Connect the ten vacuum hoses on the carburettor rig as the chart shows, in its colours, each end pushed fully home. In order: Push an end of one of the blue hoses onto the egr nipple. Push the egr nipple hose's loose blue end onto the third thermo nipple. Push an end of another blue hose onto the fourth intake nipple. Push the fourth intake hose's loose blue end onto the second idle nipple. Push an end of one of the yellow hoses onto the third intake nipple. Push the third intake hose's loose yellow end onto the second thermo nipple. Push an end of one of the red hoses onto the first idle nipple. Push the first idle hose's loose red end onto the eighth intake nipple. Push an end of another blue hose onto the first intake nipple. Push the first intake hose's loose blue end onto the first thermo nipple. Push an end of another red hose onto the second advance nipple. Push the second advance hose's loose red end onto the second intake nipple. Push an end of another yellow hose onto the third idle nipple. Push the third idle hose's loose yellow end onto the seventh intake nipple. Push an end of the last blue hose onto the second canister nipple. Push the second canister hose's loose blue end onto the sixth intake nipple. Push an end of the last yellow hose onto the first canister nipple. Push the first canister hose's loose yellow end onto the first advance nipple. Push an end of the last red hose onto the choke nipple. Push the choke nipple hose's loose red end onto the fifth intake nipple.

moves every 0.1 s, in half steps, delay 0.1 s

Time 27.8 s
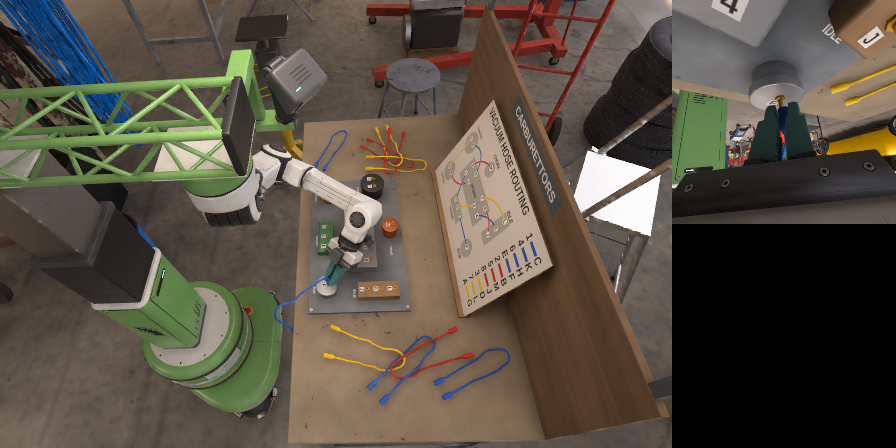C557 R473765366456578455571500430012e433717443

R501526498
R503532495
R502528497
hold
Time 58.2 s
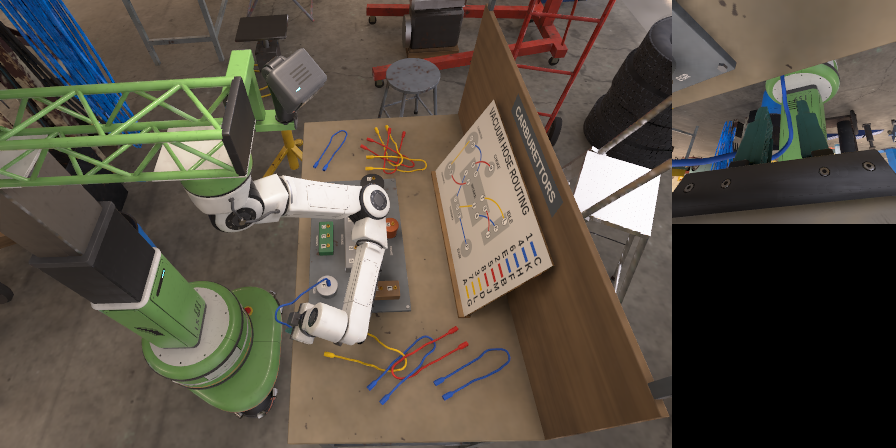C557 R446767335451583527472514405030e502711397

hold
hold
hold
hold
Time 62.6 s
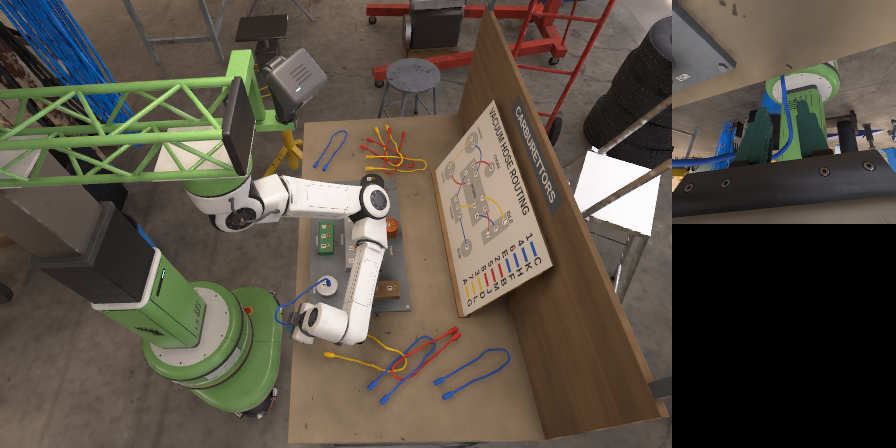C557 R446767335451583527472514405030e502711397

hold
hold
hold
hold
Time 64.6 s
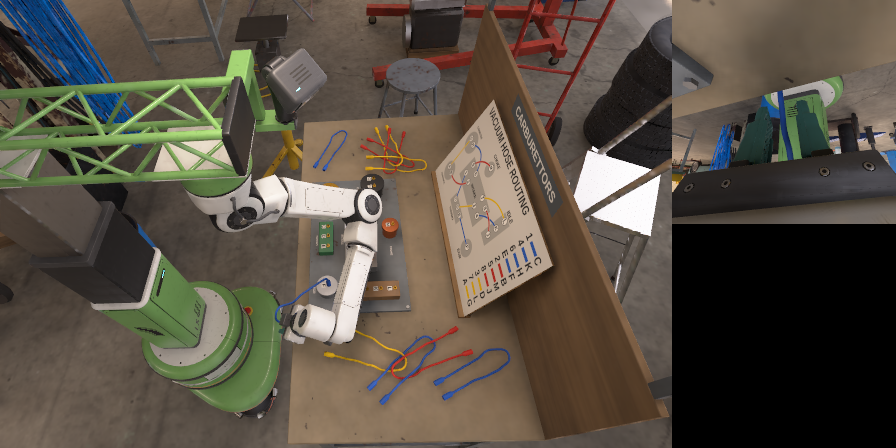C557 R439779338452583526472514405030e497717399

hold
hold
hold
R497498501
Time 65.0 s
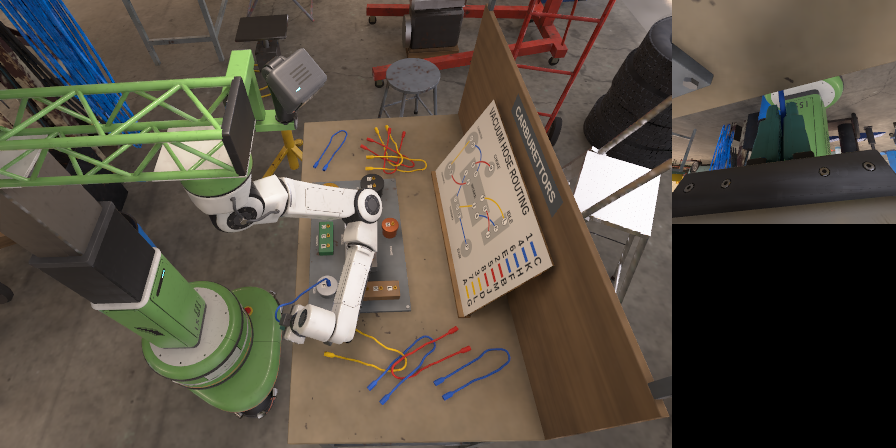C557 R439779338451583526472514405008e497717399

R479490503
R461478506
R461462509501500503500
R474452512
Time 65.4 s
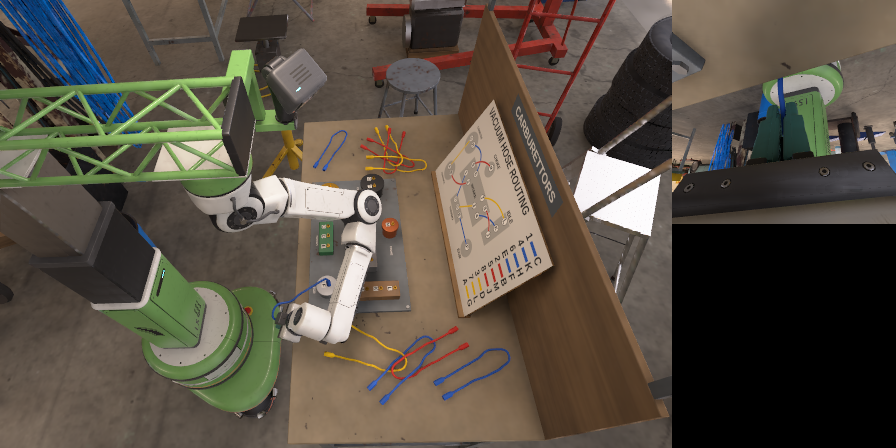C557 R435777339451583526472514405008e497718398

R484444514501500503500
R490440515500500504500
R496440518500500504500
R498442518500500504500
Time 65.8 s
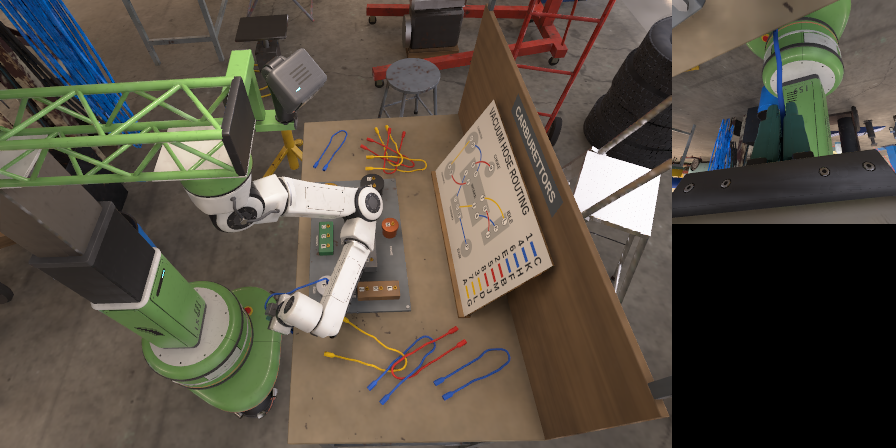C557 R431766342450582526472513405008e498715400

R499442516500500504500
R499440516499500506500
R501440517500500507500
R503442518
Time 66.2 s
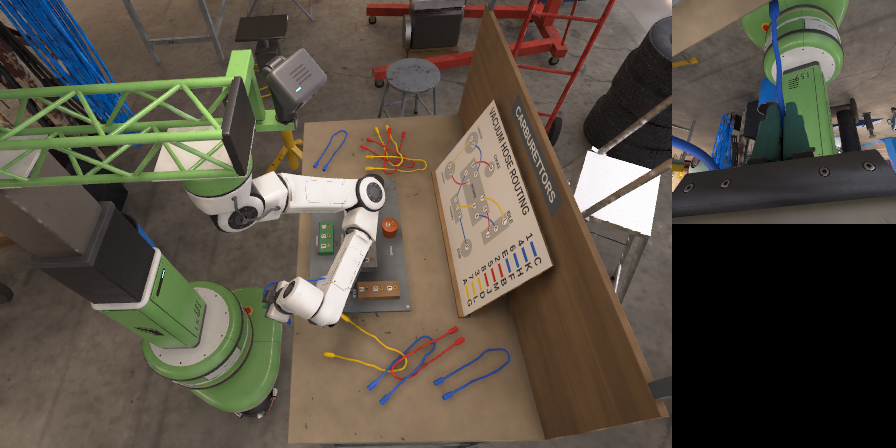C557 R431753346447581525472511405008e500710404

R506444518500502504500
R511444516499500506500
R527452514499500506500
R539460510501500506500
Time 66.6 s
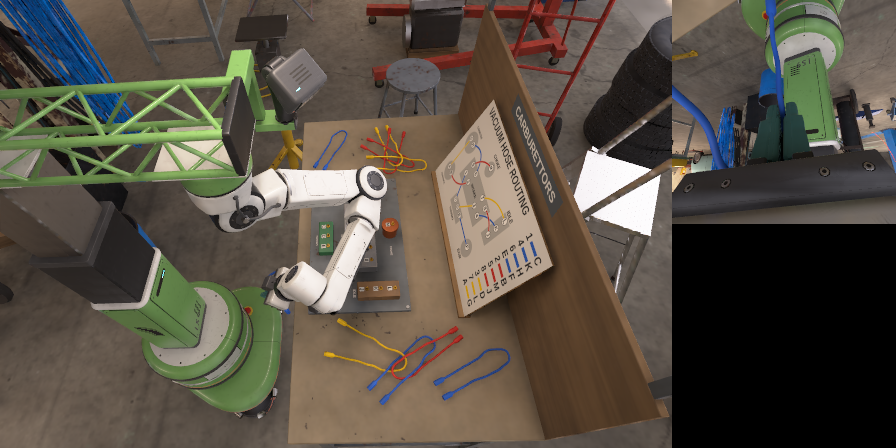C557 R432741349444579525471510405008e501705408

R549474505501500506500
R556486502
R559492499
R559496499e509460515
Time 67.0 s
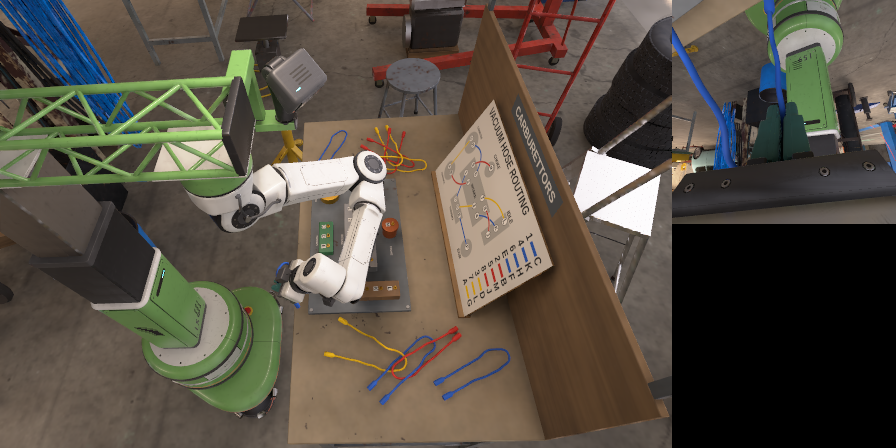C557 R442735351441577525471508405008e501698414

R556498497e517446511
R550498498500500500500e514454508
R532498498
hold
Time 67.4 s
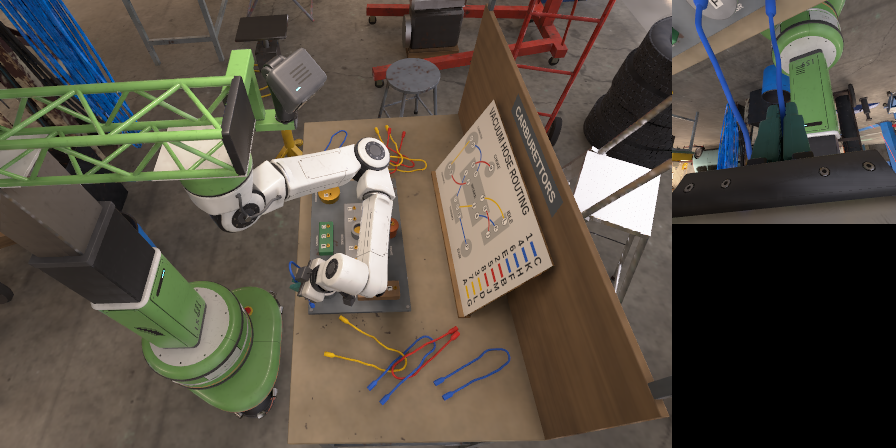C557 R454734350441577525471508405008e503689417

hold
hold
hold
hold
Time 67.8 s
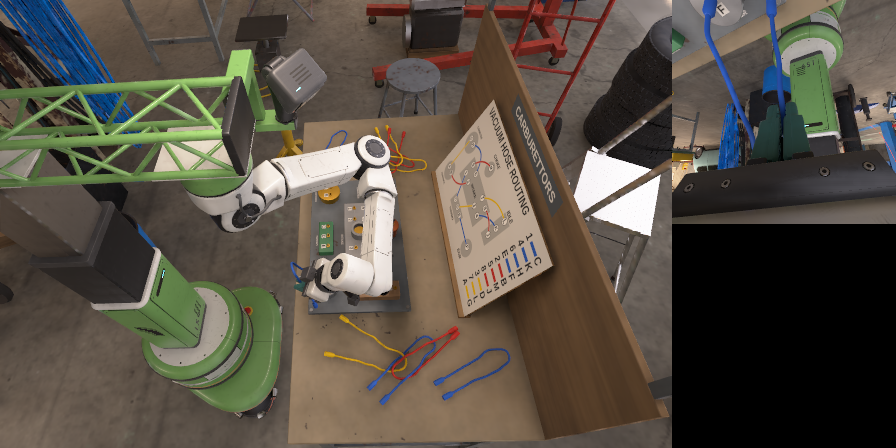C557 R455734350441577525471508405008e503689417

hold
hold
hold
hold
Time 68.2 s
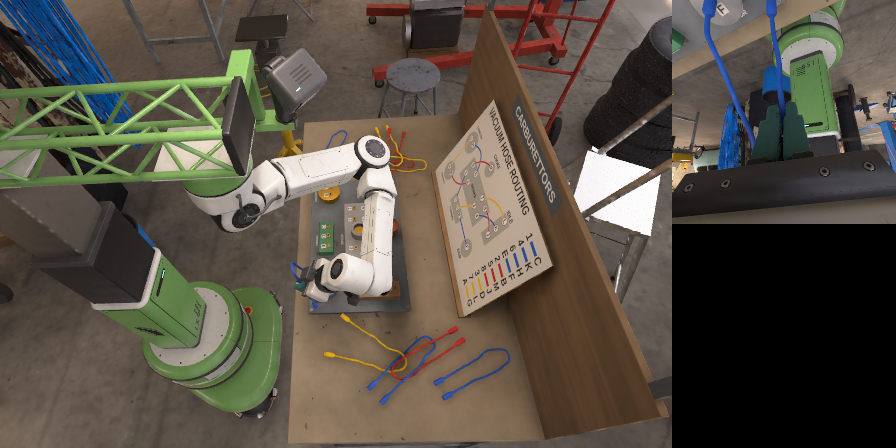C557 R455734350441577525471508405008e503689417

hold
hold
hold
hold
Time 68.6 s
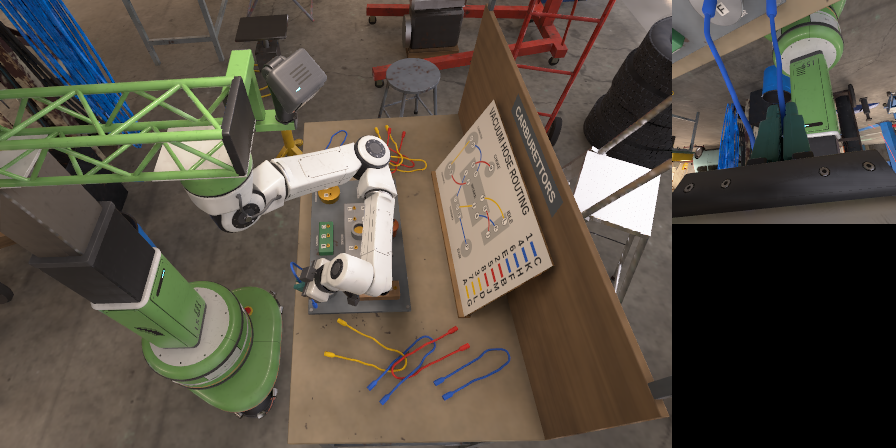C557 R455734350441577525471508405008e503689417

hold
hold
hold
hold
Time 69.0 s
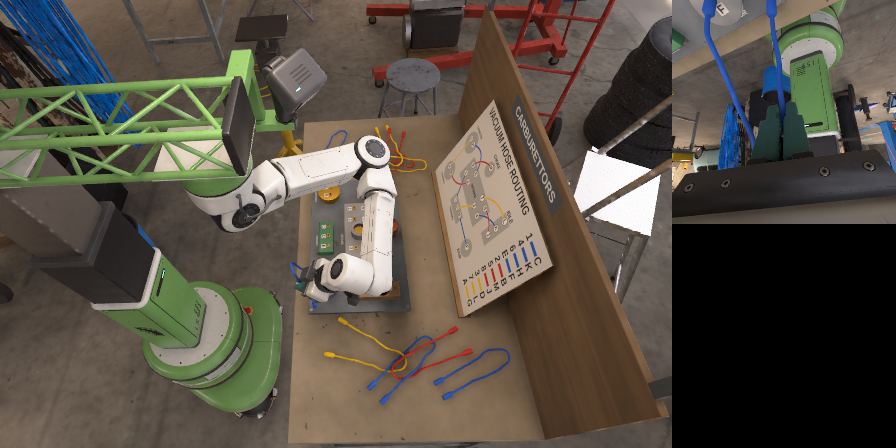C557 R455734350441577525471508405008e503689417

hold
hold
hold
hold
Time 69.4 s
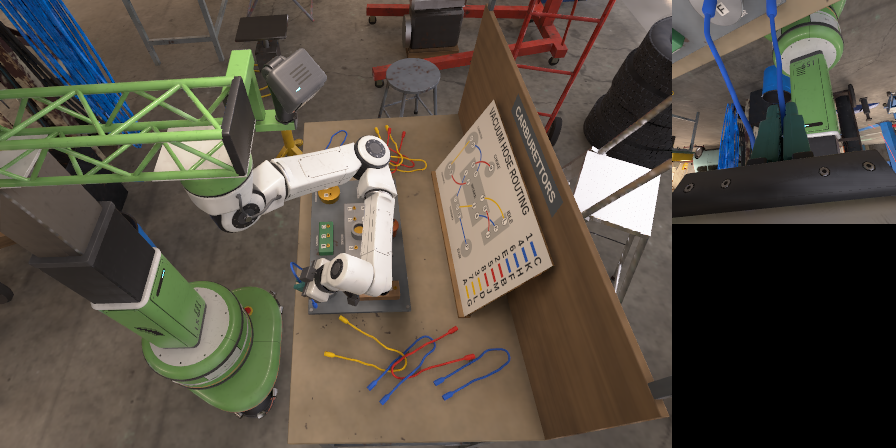C557 R455734350441577525471508405008e503689417

hold
hold
hold
hold
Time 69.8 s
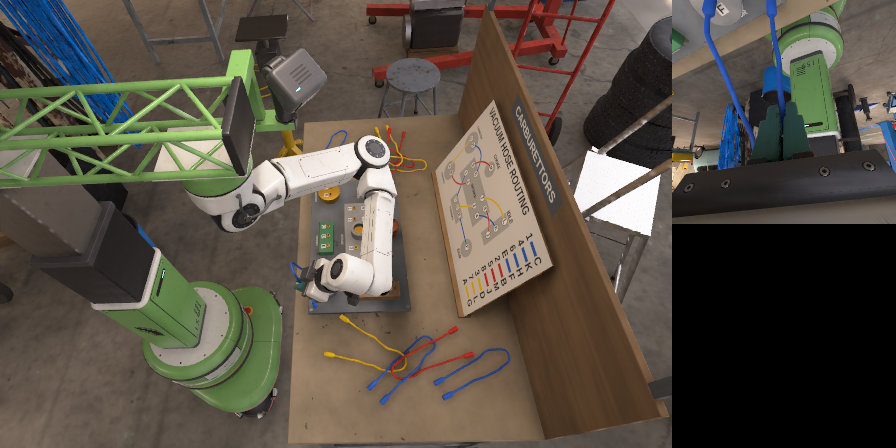C557 R455734350441577525471508405008e503689417

hold
hold
hold
hold
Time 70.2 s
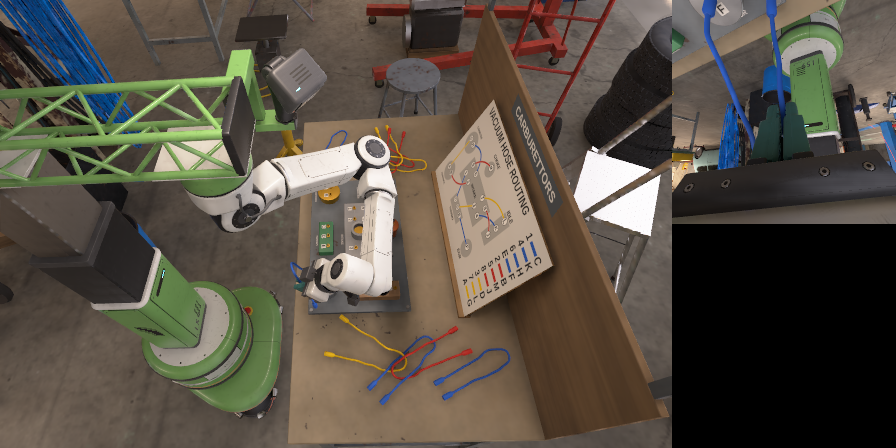C557 R455734350441577525471508405008e503689417

hold
hold
hold
hold
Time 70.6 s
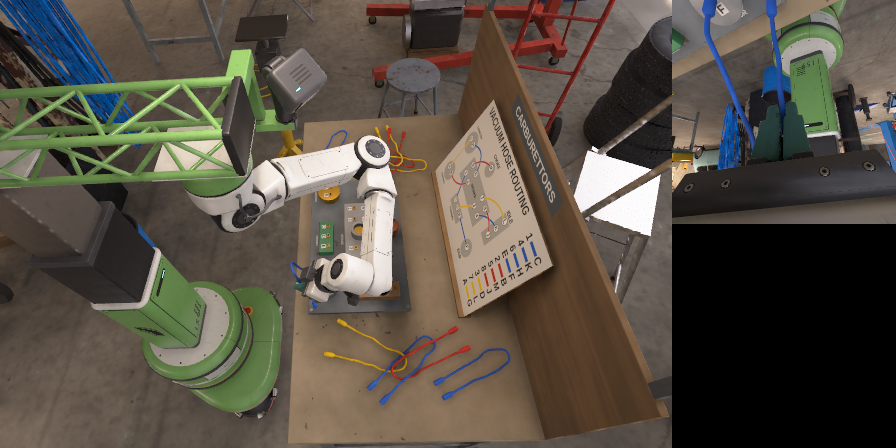C557 R455734350441577525471508405008e503689417

hold
hold
hold
hold
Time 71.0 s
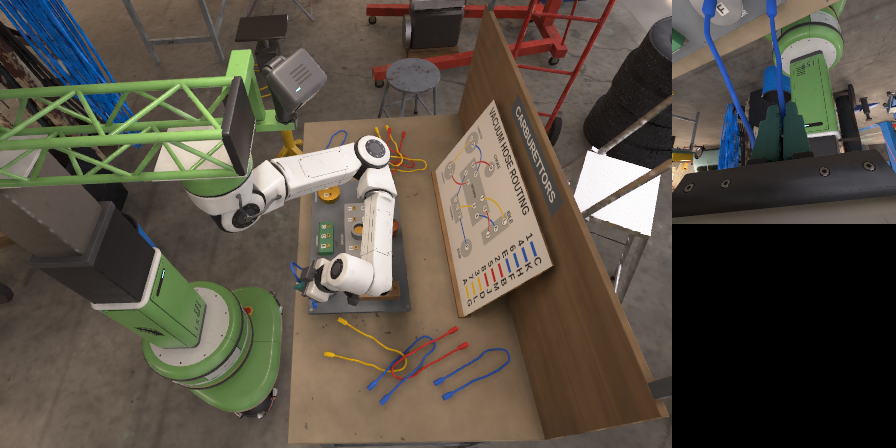C557 R455734350441577525471508405008e503689417

hold
hold
hold
hold
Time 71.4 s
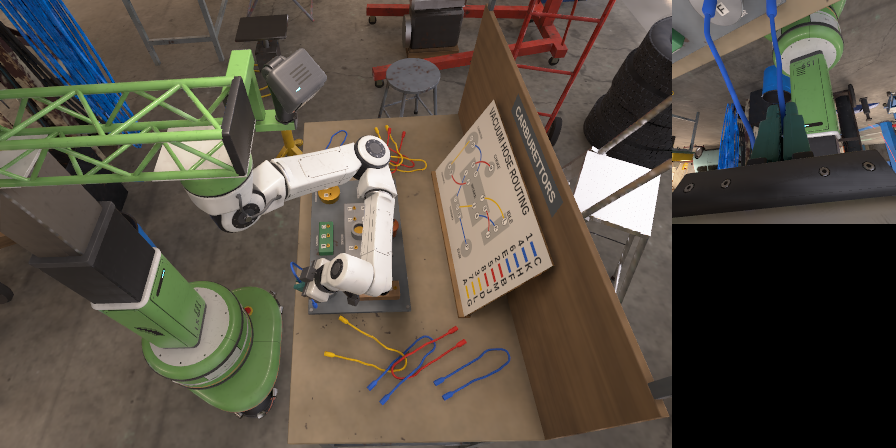C557 R455734350441577525471508405008e503689417

hold
hold
hold
hold
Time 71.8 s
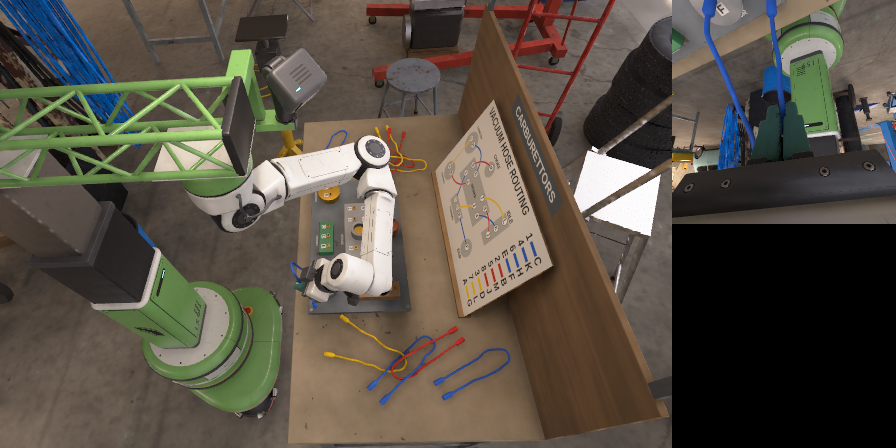C557 R455734350441577525471508405008e503689417

hold
hold
hold
hold
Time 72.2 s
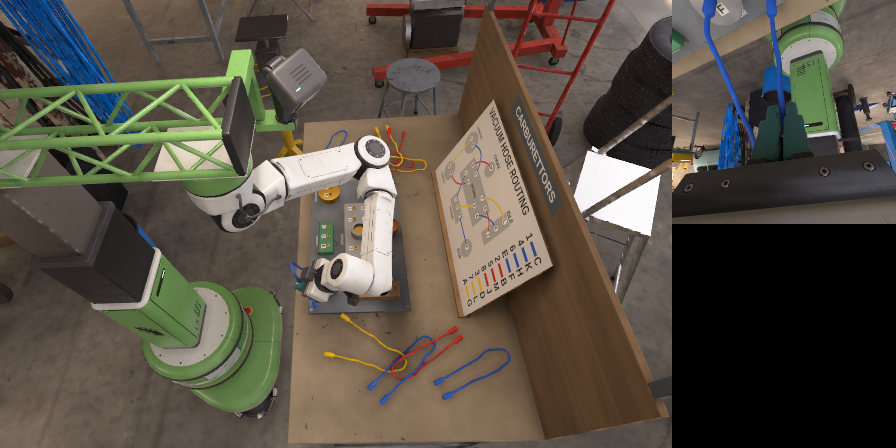C557 R455734350441577525471508405008e503689417

hold
hold
hold
hold
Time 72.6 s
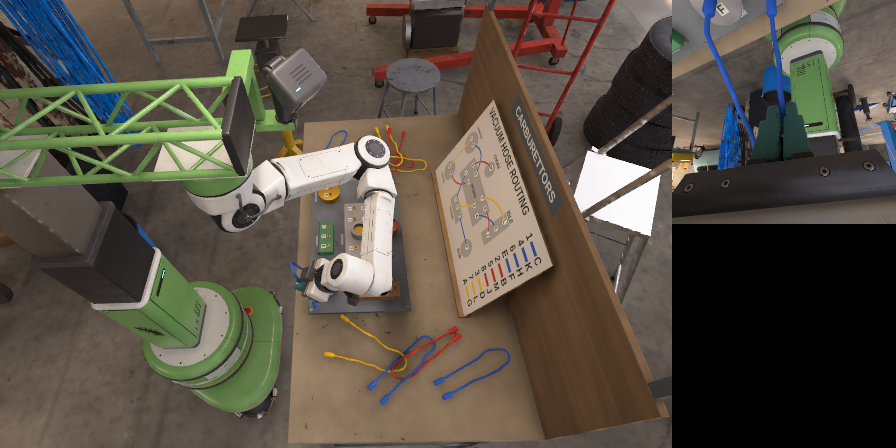C557 R455734350441577525471508405008e503689417

hold
hold
hold
hold
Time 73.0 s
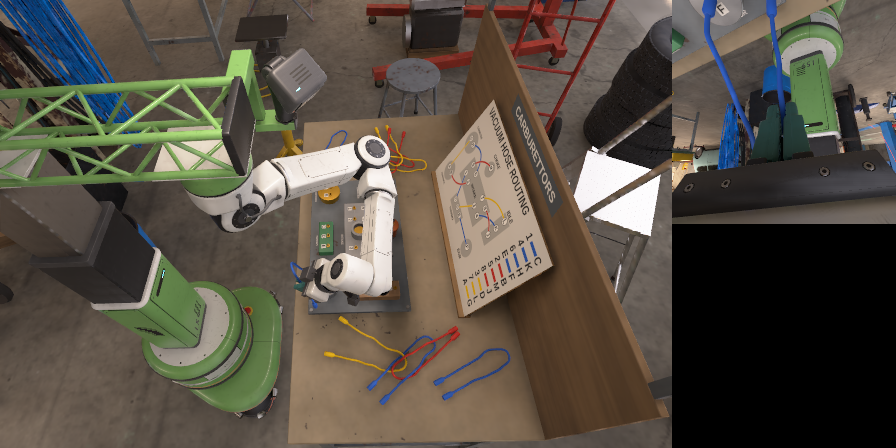C557 R455734350441577525471508405008e503689417

hold
hold
hold
hold
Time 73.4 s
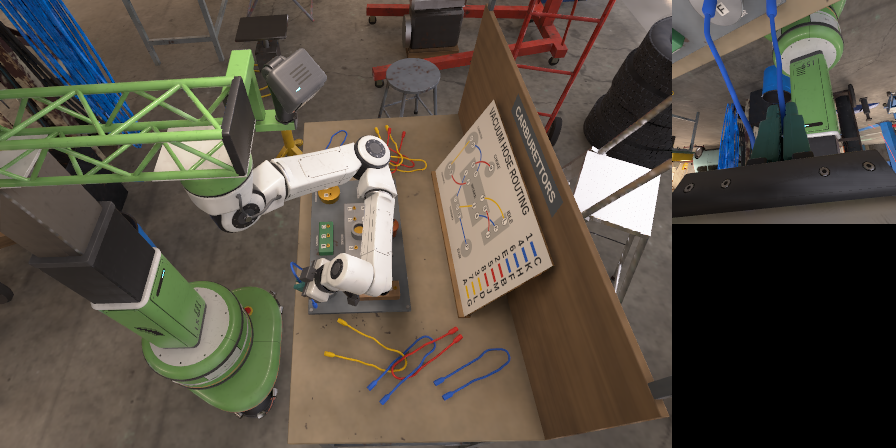C557 R455734350441577525471508405008e503689417

hold
hold
hold
hold
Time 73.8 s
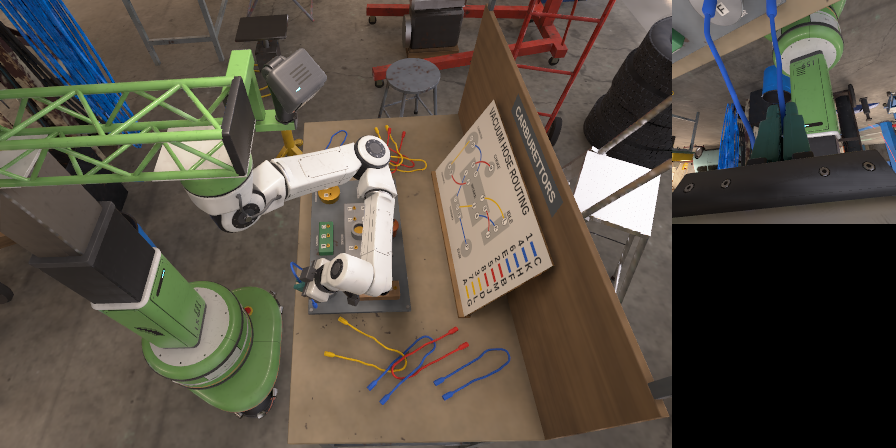C557 R455734350441577525471508405008e503689417

hold
hold
hold
hold
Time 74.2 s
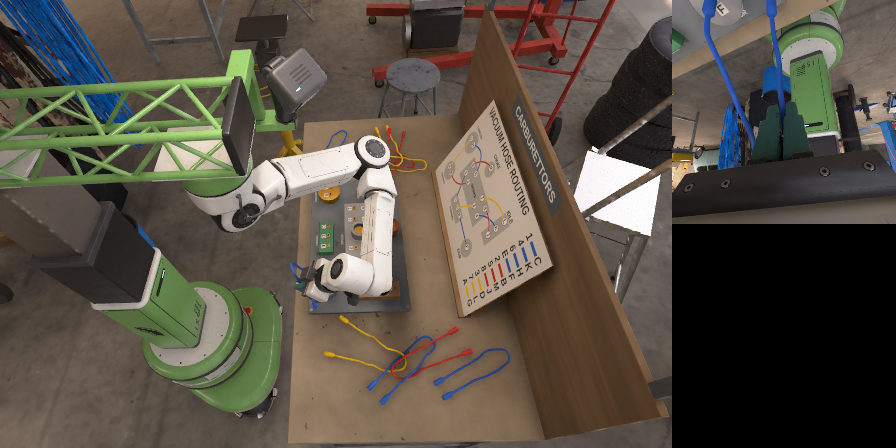C557 R455734350441577525471508405008e503689417

hold
hold
hold
hold
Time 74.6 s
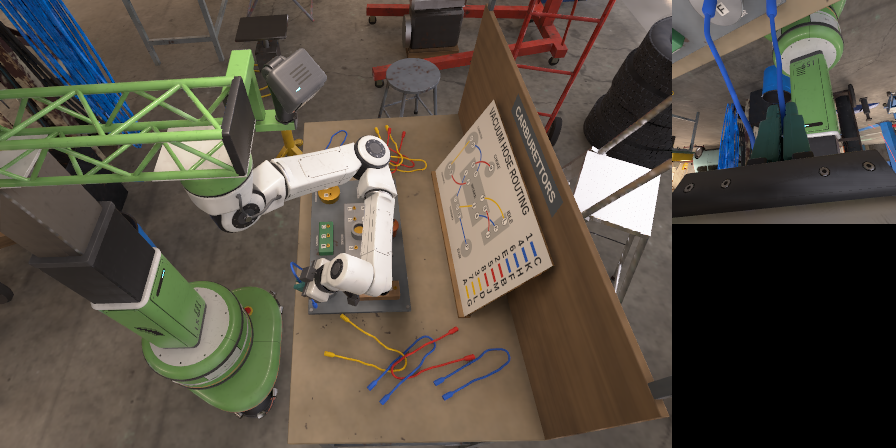C557 R455734350441577525471508405008e503689417

hold
hold
hold
hold
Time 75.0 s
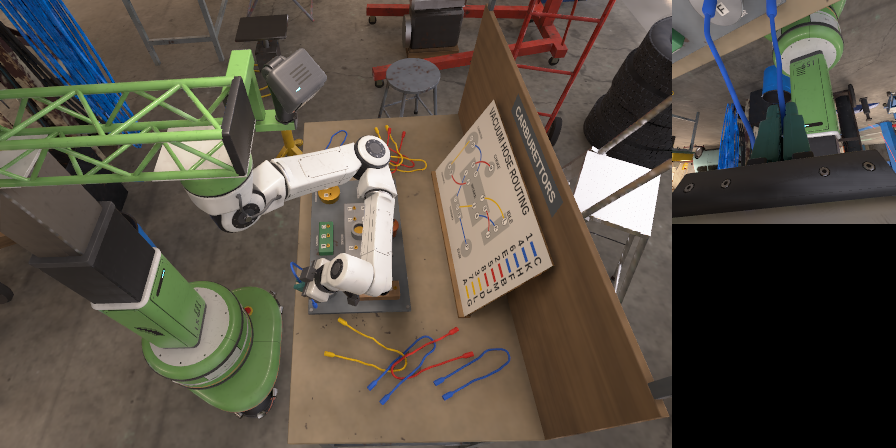C557 R455734350441577525471508405008e503689417

hold
hold
hold
hold
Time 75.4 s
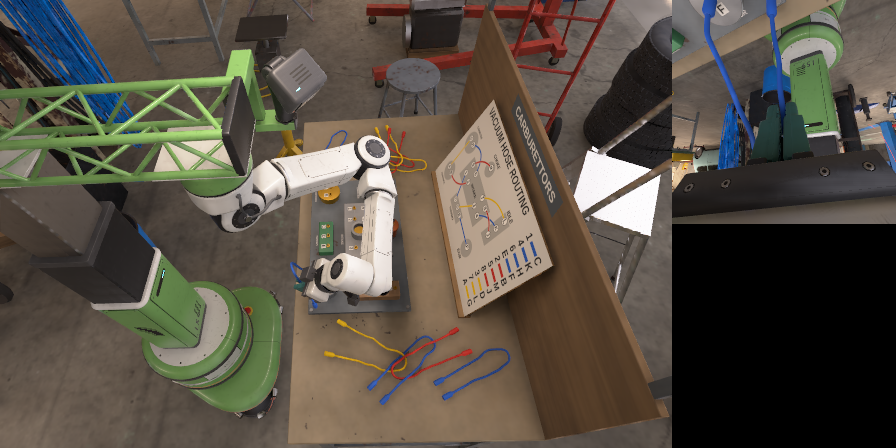C557 R455734350441577525471508405008e503689417

hold
hold
hold
hold
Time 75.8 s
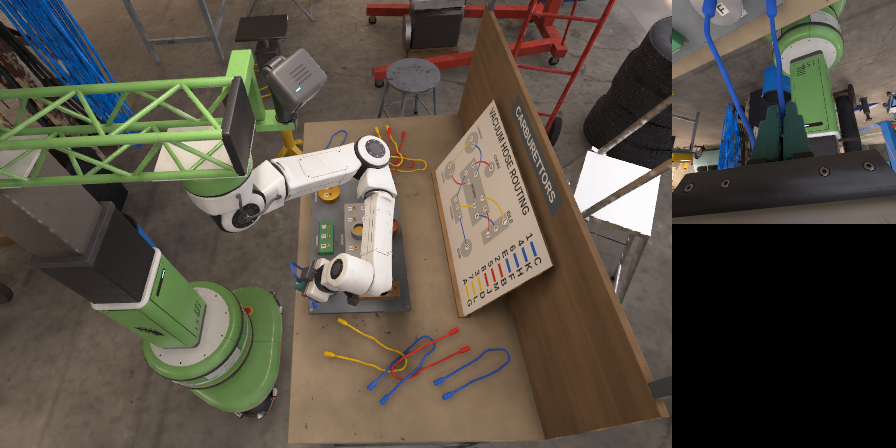C557 R455734350441577525471508405008e503689417

hold
hold
hold
hold
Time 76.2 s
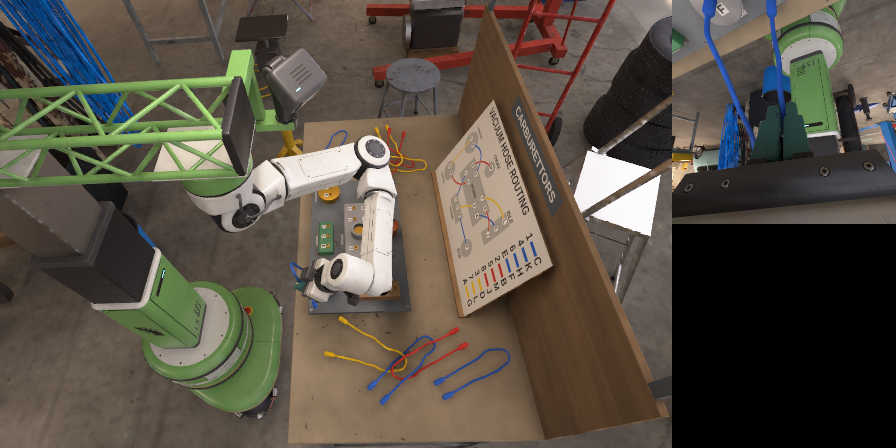C557 R455734350441577525471508405008e503689417

hold
hold
hold
hold
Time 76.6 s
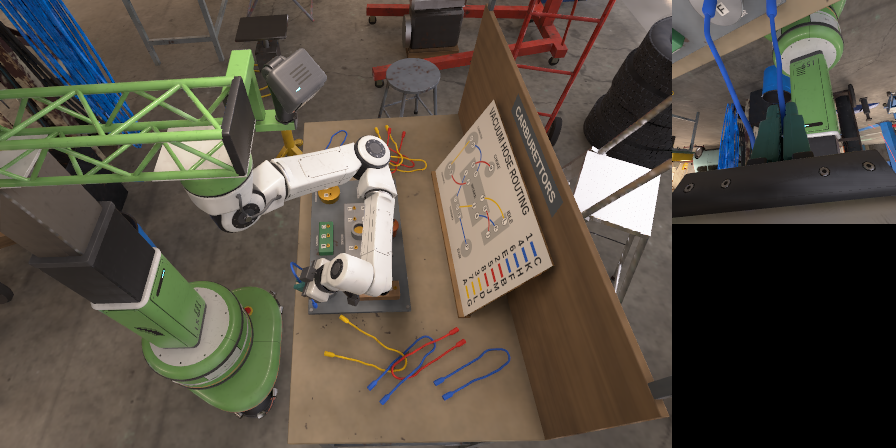C557 R455734350441577525471508405008e503689417

hold
hold
hold
hold
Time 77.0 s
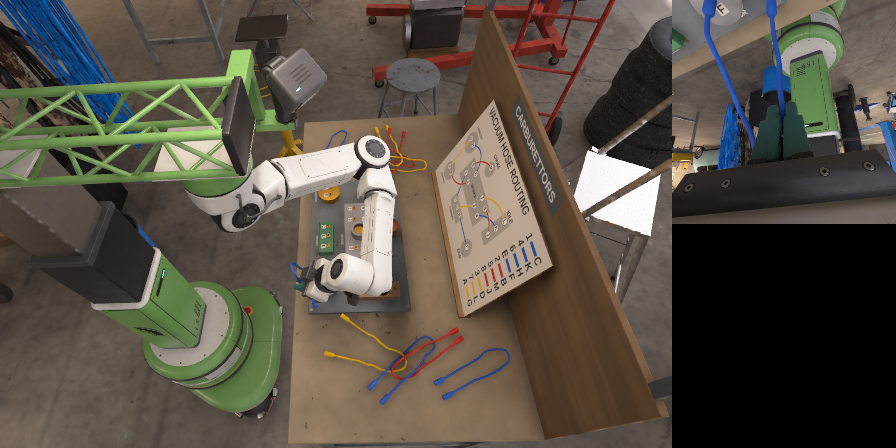C557 R455734350441577525471508405008e503689417

hold
hold
hold
hold
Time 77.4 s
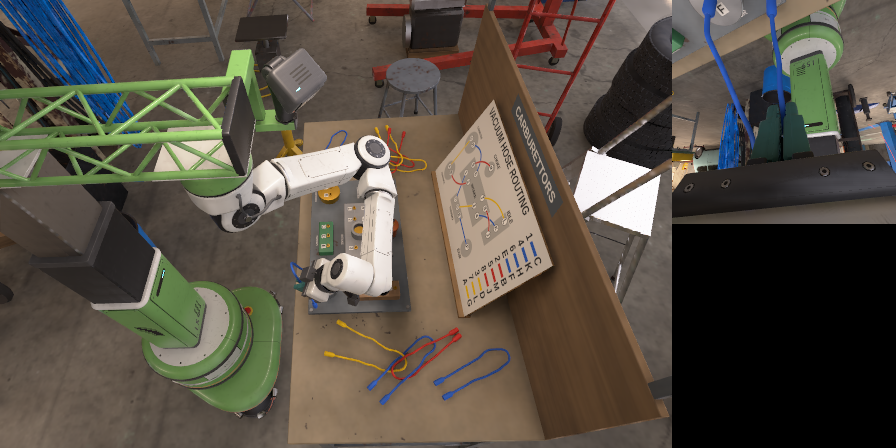C557 R455734350441577525471508405008e503689417

hold
hold
hold
hold
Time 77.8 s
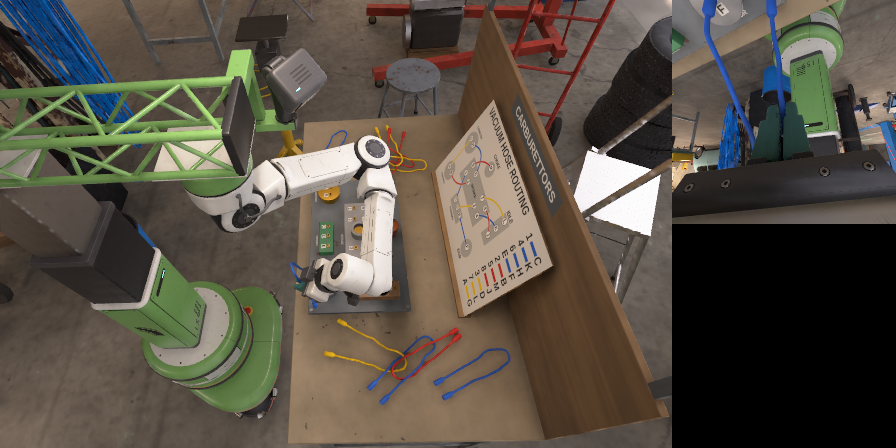C557 R455734350441577525471508405008e503689417

hold
hold
hold
hold
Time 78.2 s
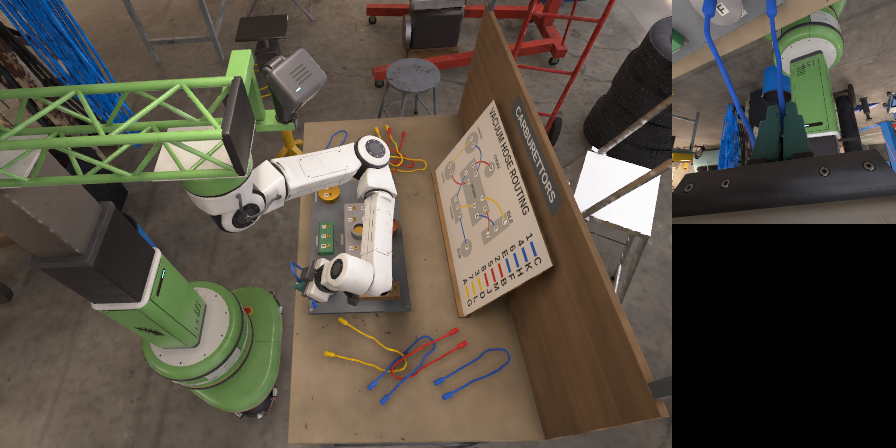C557 R455734350441577525471508405008e503689417

hold
hold
hold
hold
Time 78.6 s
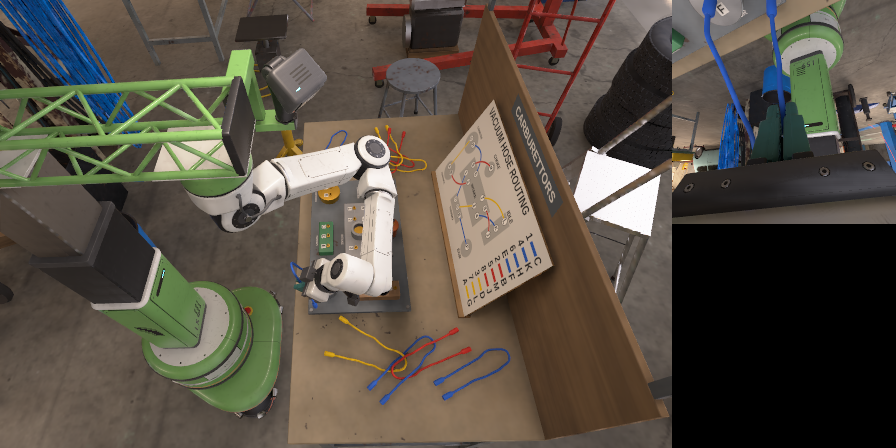C557 R455734350441577525471508405008e503689417

hold
hold
hold
hold
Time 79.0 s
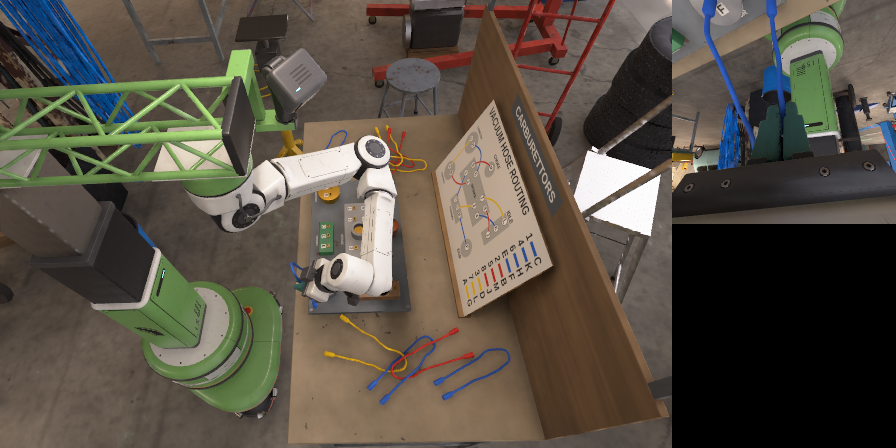C557 R455734350441577525471508405008e503689417

hold
hold
hold
hold
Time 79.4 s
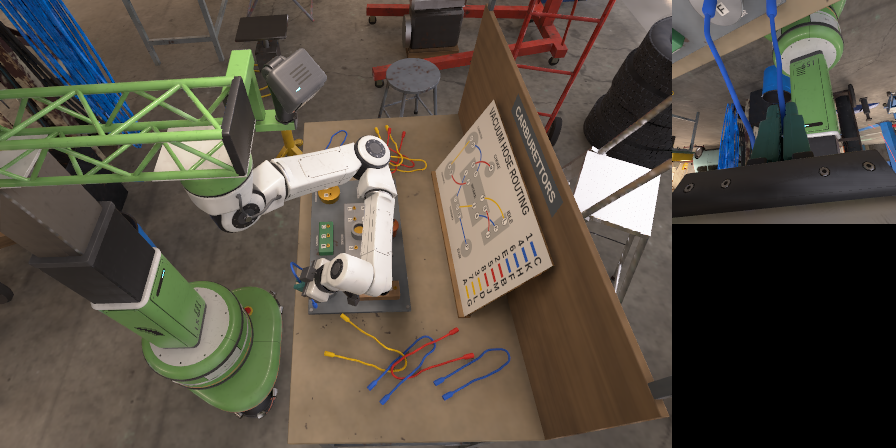C557 R455734350441577525471508405008e503689417

hold
hold
hold
hold
